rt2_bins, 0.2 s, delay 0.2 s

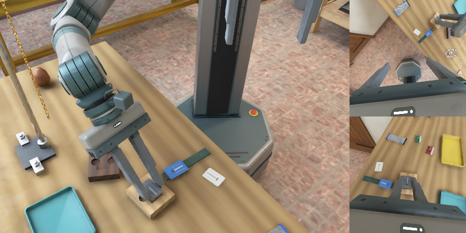R 771 -291 47, 41 45 -80, 68 -73 -6, 29. L 599 -63 290, 0 0 -100, 0 -100 0, 128. Camera 1134 -248 616, -70 2 -71, 2 100 0

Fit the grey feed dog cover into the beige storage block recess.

0 128 128 128 128 128 128 204 128 128 128 128 128 128 0
